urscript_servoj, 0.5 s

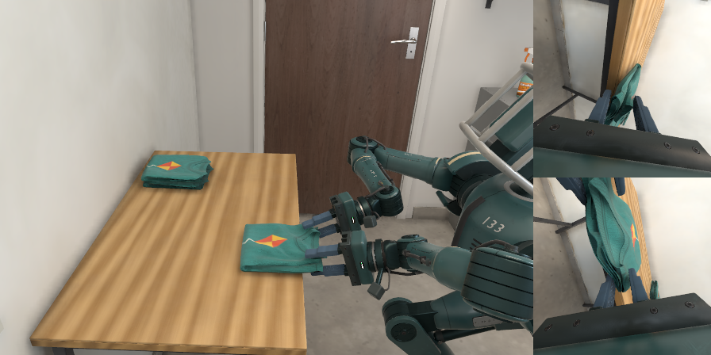R joints 91 35 -89 132 20 -86 2, 492 -54 778, 93 18 -32, 32 0 95, 24. L joints 128 31 -125 135 -155 70 30, 489 73 780, 93 -20 -31, 31 -1 95, 39. Torso joints 59. Base. Camera 573 824 1373, 2 -89 -46, -100 -3 1
servoj([1.5939, 0.6188, -1.5568, 2.3088, 0.3571, -1.5007, 0.0354]) # right
rq_move(199) # right
servoj([2.2283, 0.5429, -2.1855, 2.3548, -2.6990, 1.2276, 0.5277]) # left
rq_move(165) # left
set_torso([0.059])
set_base([0.000, 0.000, 0.0000])

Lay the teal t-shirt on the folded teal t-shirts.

servoj([1.5999, 0.6170, -1.5883, 2.3171, 0.3389, -1.5021, 0.0617]) # right
rq_move(234) # right
servoj([2.2083, 0.5398, -2.1916, 2.3639, -2.7237, 1.2468, 0.5425]) # left
rq_move(236) # left
set_torso([0.058])
